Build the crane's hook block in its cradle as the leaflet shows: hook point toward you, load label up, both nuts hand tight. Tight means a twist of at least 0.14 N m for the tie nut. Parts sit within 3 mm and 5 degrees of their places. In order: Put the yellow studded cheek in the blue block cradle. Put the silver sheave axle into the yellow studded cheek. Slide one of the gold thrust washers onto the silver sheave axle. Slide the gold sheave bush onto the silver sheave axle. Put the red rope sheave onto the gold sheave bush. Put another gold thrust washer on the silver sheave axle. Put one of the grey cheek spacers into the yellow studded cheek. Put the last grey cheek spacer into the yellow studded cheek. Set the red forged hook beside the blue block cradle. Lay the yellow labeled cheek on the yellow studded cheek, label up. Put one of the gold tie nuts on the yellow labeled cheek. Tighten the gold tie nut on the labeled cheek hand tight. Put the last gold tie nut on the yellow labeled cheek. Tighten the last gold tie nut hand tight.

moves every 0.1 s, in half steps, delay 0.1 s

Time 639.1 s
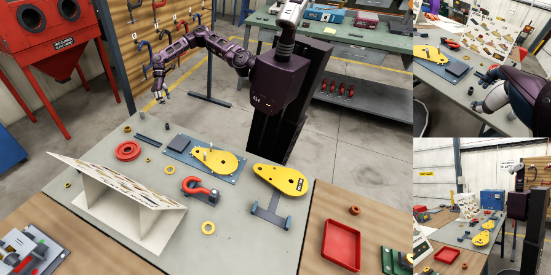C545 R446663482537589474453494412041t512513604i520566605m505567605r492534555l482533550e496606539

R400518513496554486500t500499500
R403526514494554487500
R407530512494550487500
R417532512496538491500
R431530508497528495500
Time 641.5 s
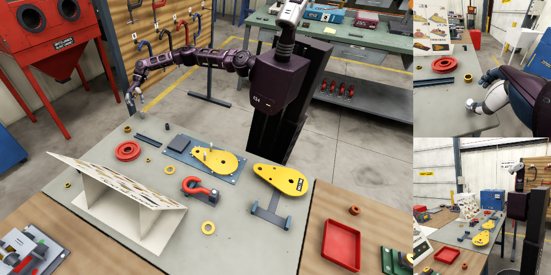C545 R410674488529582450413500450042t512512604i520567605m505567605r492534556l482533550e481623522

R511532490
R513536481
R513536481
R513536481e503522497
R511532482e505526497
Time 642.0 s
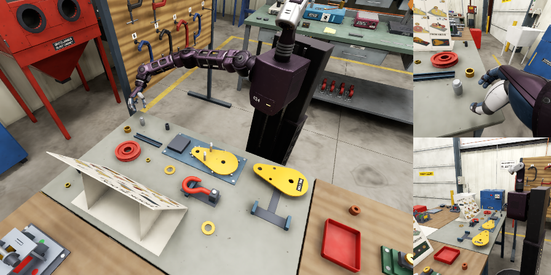C545 R413682486529582450413500450042t512512604i520567605m505567605r492534556l482533550e482626522

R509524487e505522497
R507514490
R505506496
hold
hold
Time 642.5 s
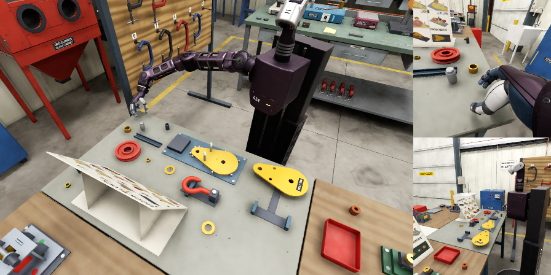C545 R414687483529582451413500450042t512512604i520567605m505567605r492534556l482533550e483629521

hold
R498484505
R494470511
R494464516
R493464514
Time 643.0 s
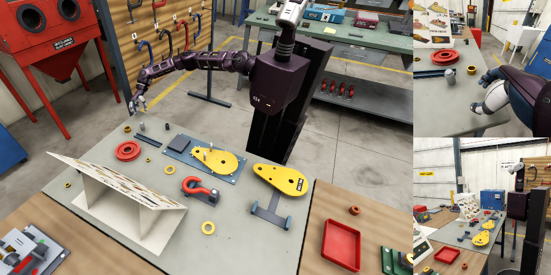C545 R413683486529582451413500450042t512512604i520567605m505567605r492534556l482533550e483627522

R493464514
R493464514
R493466514
R495468513
R497478508
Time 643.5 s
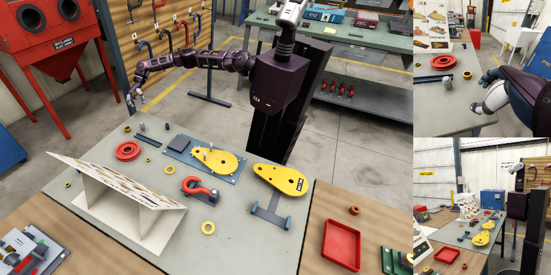C545 R410674490529582450413500450042t512512604i520567605m505567605r492534556l482533550e482625522

hold
hold
R504498498
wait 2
R508496474
R514492449
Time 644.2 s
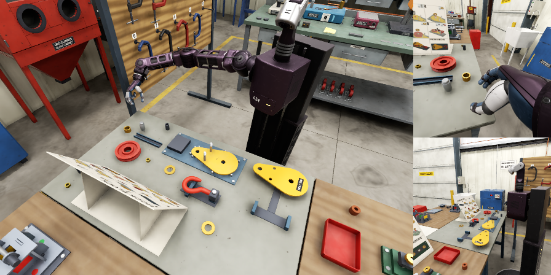C545 R410673490529582450413500450042t512512604i520567605m505567605r492534556l482533550e482624522

R519492427500502500500
R521496417
R518500421
R515502433
R512502455
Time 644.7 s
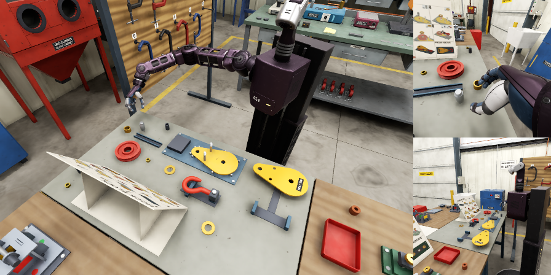C545 R414672472529582450413500451042t512512604i520567605m505567605r492534556l482533550e483622524

R509502472
R506500484
hold
hold
hold
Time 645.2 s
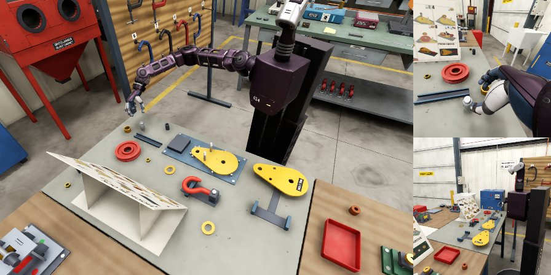C545 R415673466529582450413500451042t512512604i520567605m505567605r492534556l482533550e483622524

R506512493
R508524485
R509530482
R509530482
R509530482
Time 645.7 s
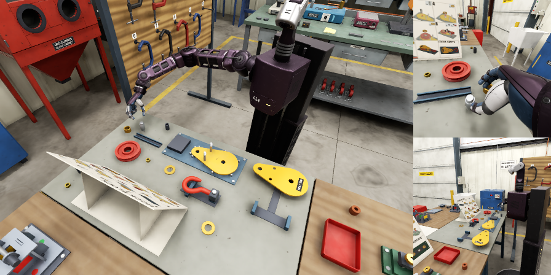C545 R416677464529582450413500451042t512512604i520567605m505567605r492534556l482533550e483625523

R511530482
R511530482499502503500
R512532483
R509524487500500500500
R506514493
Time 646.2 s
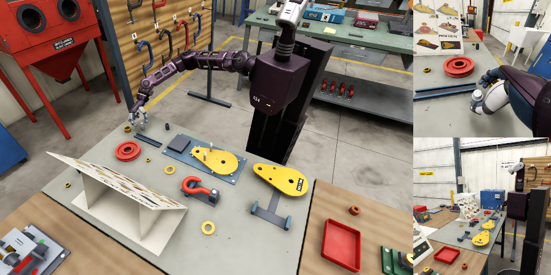C545 R419686459528582450413499451042t512512604i520567605m505567605r492534556l482533550e482628521

R503506497
hold
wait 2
R501498502
R501498506
hold
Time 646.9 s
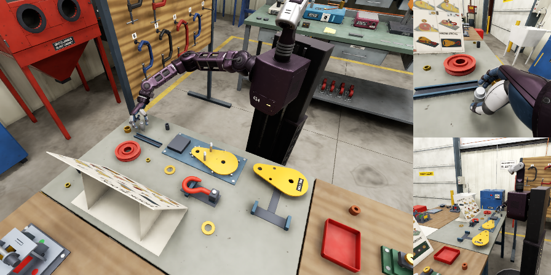C545 R419687459528582450413500451042t512512604i520567605m505567605r492534556l482533550e482629521

hold
hold
Rt500505500i500495500m500495500
hold
Rt500505500i500495500m500495500
Rt500504500i500495500m500495500
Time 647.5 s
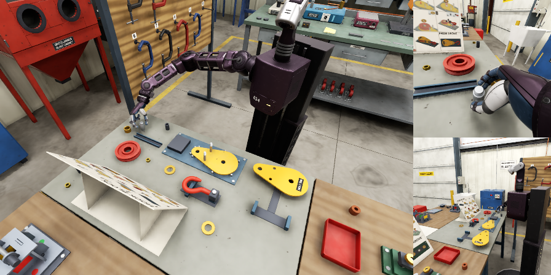C545 R419687460528582450413500451034t512516604i520562605m505563605r492534556l482533550e482629521

Rt500504500m500496500
Rt500504500i500496500m500495500
Rt500504500i500496500m500496500
Rt500499500i500496500m500495500
Ri500496500m500495500
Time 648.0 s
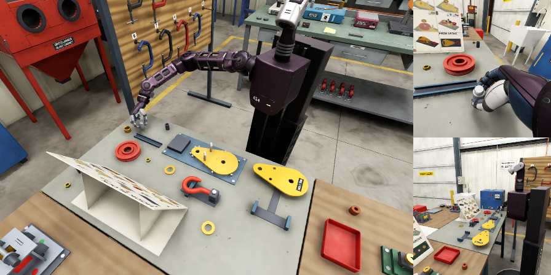C545 R419687460528582450413500451023t512521605i520556605m505556605r492534556l482533550e482629521

Ri500496500m500495500
Ri500496500m500501500
Ri500495500m500501500
Rt500502500i499500500m500499500
Rt501509499i499498499m500495499r500500499l500500499
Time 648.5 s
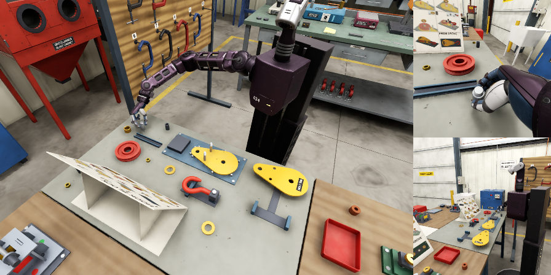C545 R419687460528582450413500451022t512518605i521551606m505554605r492534556l482533550e482629521

Rt501513498i499496499m500494498r500500497l501500498
Rt501510498i499495498
R502498499t501511497i499494498m500494497r500500498l501500498
R502492499t501512497r500500498l500500498
R502484499t501513497r500500498l500500498
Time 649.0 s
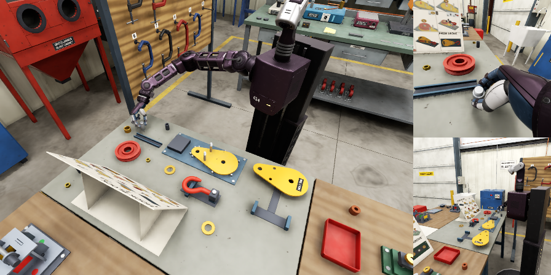C545 R419687460528582450413500451019t512520604i520551605m506552605r492534553l483533548e482629521

R502468499t501514497i499494498m499493498r500500498l500500498
R502456499r500500498l500500498
R502456499t502515496i499493498m499492497r500500498
R502468499t502517495i499492497m500491496r500500498l500501498
R504482498
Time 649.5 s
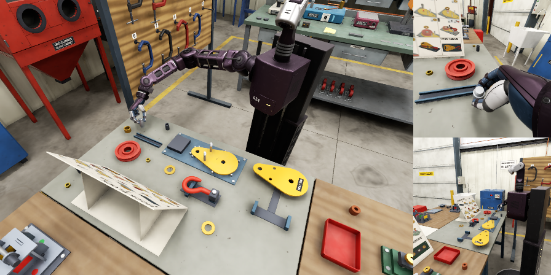C545 R419679460528582450413500451019t512520604i520551605m505552606r492534549l482533545e483624524

R502490499r499501499
Rt502517495m499491496l500501499
hold
Rr500501499
hold
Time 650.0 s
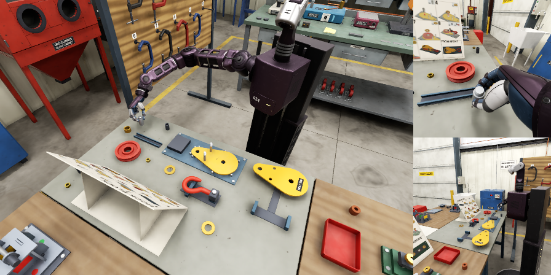C545 R419678460528582450413500451018t512521604i521551605m505552605r491535548l482535543e483624524

R505494497
R517474490
R534452482500496500500
R555436470501488502500
R569436459501478502500
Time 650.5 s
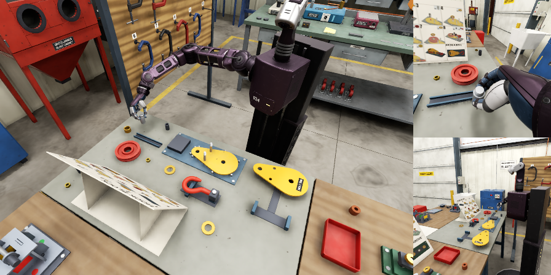C545 R425670457529582451415500448018t512521604i521551605m505552605r492535547l482535543e485619527

R583448451501470502500
R591464445501466502500
R598478441500462500500
R598490441500462500500
R600496440501462502500
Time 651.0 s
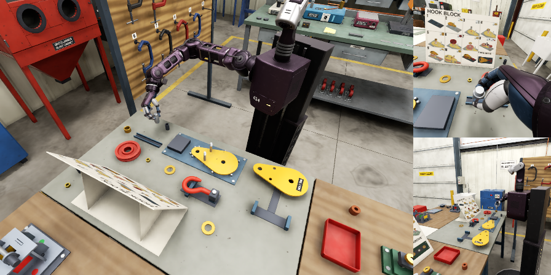C545 R448662443541583462433499425018t512521604i521551605m505552605r492535547l482535543e486616529

R599498438501462502500
R599498438501460502500
R599498438501462502500
R600498440501462502500
R600498440501462502500
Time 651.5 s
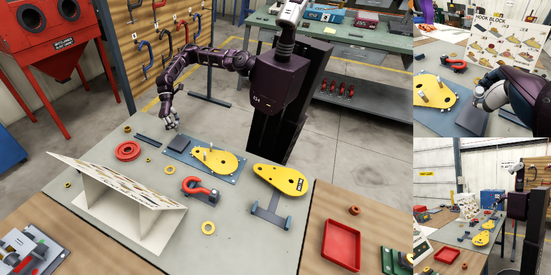C545 R474662429549585479462499408018t512521604i521551605m505552605r492535547l482535543e482622523

R598498441498462501500e475532446
R600498440498462501500e474532439
R600498440499462503500e474534430
R603500441501464502500
R599508443501464502500
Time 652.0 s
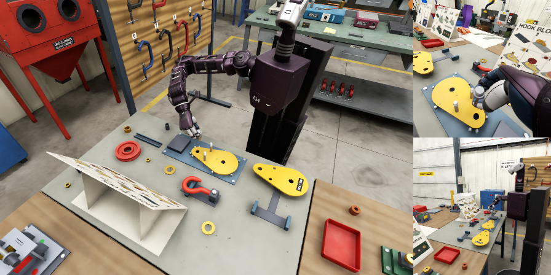C545 R499662414552585496495498400018t512521604i521551605m505552605r492535547l482535543e475632505

R597520444499464503500
R590540447498466501500
R580554454498472501500
R561560465498480501500
R545558474498488501500
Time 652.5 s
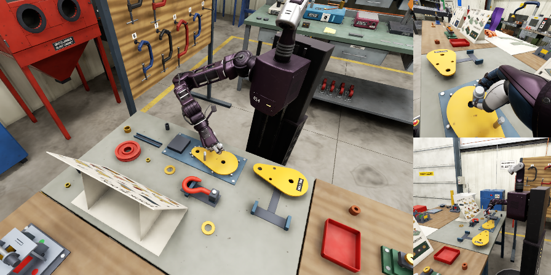C545 R520673402550586509522498402018t512521604i521551605m505552605r492535547l482535543e475644484

R528544485498494501500
R516528492
R507514497
hold
R504500498
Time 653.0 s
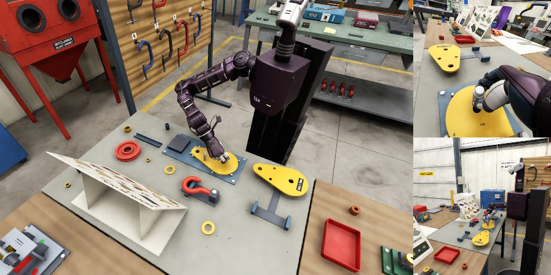C545 R524680400550586510525497403018t512521604i521551605m505552605r492535547l482535543e478648482

hold
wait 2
R499498503503500501500
R494498507504502500500
R493498508506502499500
R494500507504502500500
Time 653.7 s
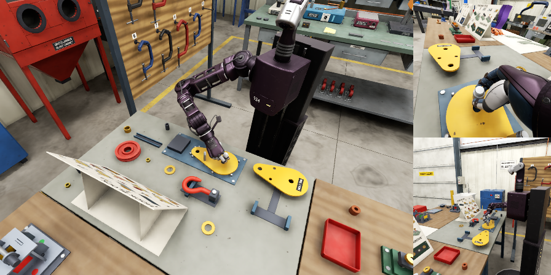C545 R523680401550586512524499403018t512521604i521551605m505552605r492535547l482535543e477648482

R497506503503502501500
R500514500
R502514499
R502510499
R502508499
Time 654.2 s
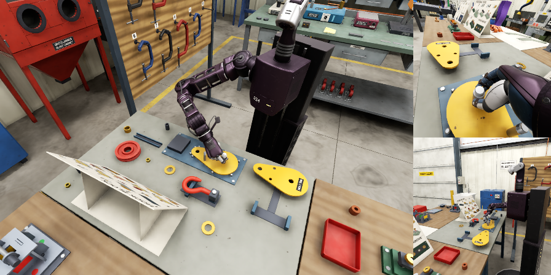C545 R523683401550586512523501403018t512521604i521551605m505552605r492535547l482535543e478649483

R502508499
R502508499
R502508499
hold
hold
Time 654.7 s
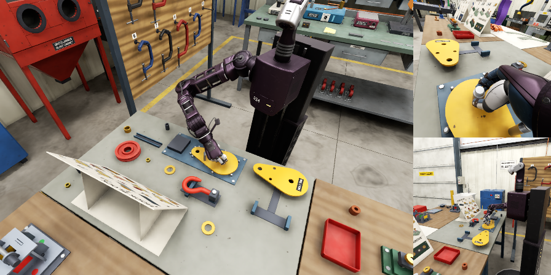C545 R522685401550586512523500403018t512520604i520551605m505552605r492535547l482535543e478649483

R503502501t502513497i498494498m500493497r500501500
Rt500504499i499498499m500498499
Rt500499500i500501500m500501500r500499500
Rt500497500i501503500m500503500r500499500
Rt500495500i501505500m500505500
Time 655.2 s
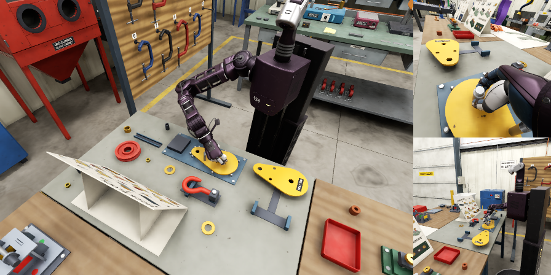C545 R522685401550586512523501403022t512518604i520553605m505554605r492535547l482535543e478649483

Rt500488500i500516500m500516500r500500503l500499501
R502498499t500493500i499513500m500514500r500499503l500498504
Rm500508500r500499506l500499504
Rt501501500
hold
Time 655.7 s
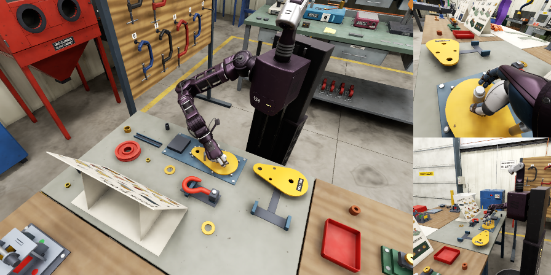C545 R522685402550586512523501403045t512510604i520567605m505568606r492534553l482533547e478649483

Rr500500502l500500501
Rl500500501
R504498498l500500501
R504492498l501499502
R502484499
R502474499
R502464499
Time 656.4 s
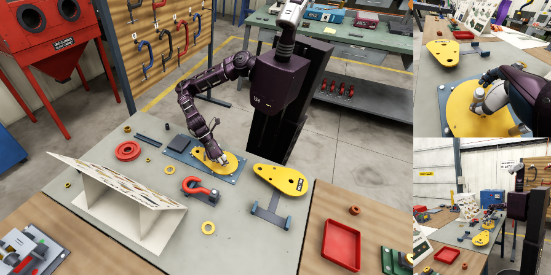C545 R523683401550586512523501403044t513511604i520567605m505568606r492534555l482532550e478648483

R502460499
R502460499
R502470499e490480498
R503478501
R503488501
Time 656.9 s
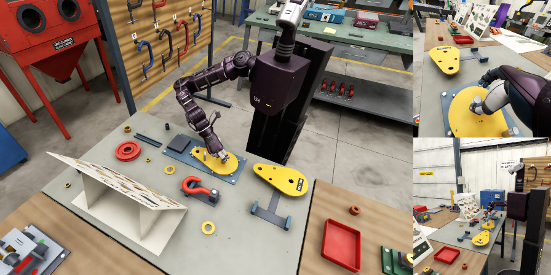C545 R522674401550586512523501403044t513511604i520567605m505568606r492534555l482532550e475644482

R502494499
hold
hold
hold
Rt500499500i500501501m500499499
Rt500495501i499507502m499491496
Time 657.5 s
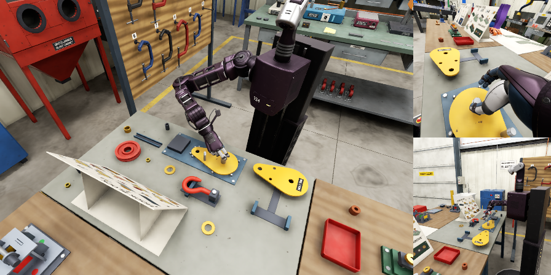C545 R522673401550586512523501403044t513511604i520568605m505568605r492534555l482532550e475644482

Rt500487501i496514501m499478484
Rt500482499i495517498m500473469
Rt500485498i494513497m501481465
Rt500491498m501492476
hold
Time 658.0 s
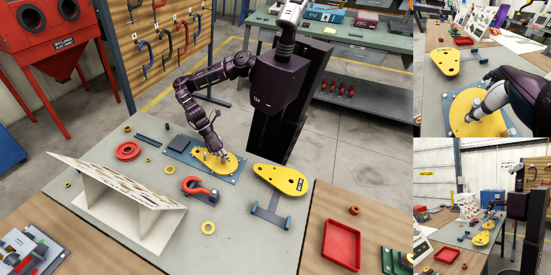C545 R522673401550586512523501403059t513491604i513588604m505537566r492534555l482532550e475644482

Rm500499496
hold
hold
R479496497500506500500t500505501i500495501
R451494494499512503500t500510499i500487496
R425492495499526507500t500513493i500487492
